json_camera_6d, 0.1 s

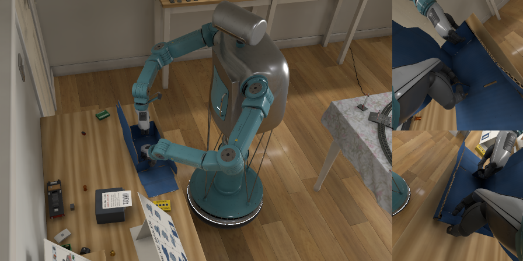R -244 0 1966, -9 43 90, 5 90 -43, 16, tips 12 16 125, 20 57 123, 6 37 77. L -218 146 1829, -18 72 68, 62 61 -49, 0, tips 18 -36 106, 19 -50 107, 6 -45 62. Base. Camera 1453, 7 -70 -71
{"right": {"position": [-0.244, 0.000, 1.966], "rotation": [0.995, -0.007, 0.102, 0.050, 0.901, -0.432], "gripper": 0.016, "thumb": [0.012, 0.016, 0.125], "index": [0.020, 0.057, 0.123], "middle": [0.006, 0.037, 0.077]}, "left": {"position": [-0.218, 0.146, 1.829], "rotation": [0.767, -0.331, 0.550, 0.617, 0.615, -0.491], "gripper": 0.000, "thumb": [0.018, -0.036, 0.106], "index": [0.019, -0.050, 0.107], "middle": [0.006, -0.045, 0.062]}, "base": [0.000, 0.000, 0.000]}

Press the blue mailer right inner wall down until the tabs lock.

{"right": {"position": [-0.244, -0.001, 1.968], "rotation": [0.995, -0.006, 0.102, 0.050, 0.901, -0.430], "gripper": 0.000, "thumb": [0.015, 0.029, 0.123], "index": [0.016, 0.061, 0.124], "middle": [0.006, 0.043, 0.074]}, "left": {"position": [-0.217, 0.147, 1.830], "rotation": [0.765, -0.335, 0.550, 0.620, 0.614, -0.488], "gripper": 0.001, "thumb": [0.021, -0.052, 0.096], "index": [0.022, -0.038, 0.098], "middle": [0.006, -0.045, 0.063]}, "base": [0.000, 0.000, 0.000]}
